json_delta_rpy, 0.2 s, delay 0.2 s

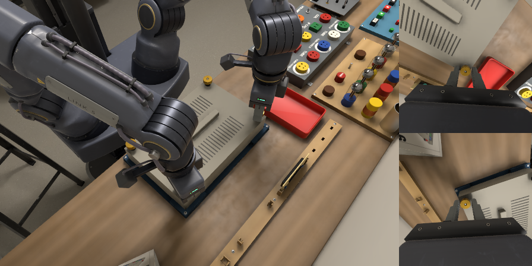R 471 -139 82, 0 0 -100, -96 26 1, 29. L 473 131 81, 0 0 -100, -42 91 0, 29. Base. Camera 664 -270 639, -39 39 -84, 74 67 -3

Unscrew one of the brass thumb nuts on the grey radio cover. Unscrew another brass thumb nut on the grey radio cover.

{"right": {"position": {"x": -0.2, "y": -0.4, "z": -0.1}, "rotation": {"roll": 0.1, "pitch": 0.2, "yaw": -1.8}, "grip": 0.17}, "left": {"rotation": {"roll": 0.0, "pitch": 0.0, "yaw": -1.8}, "grip": 0.17}}
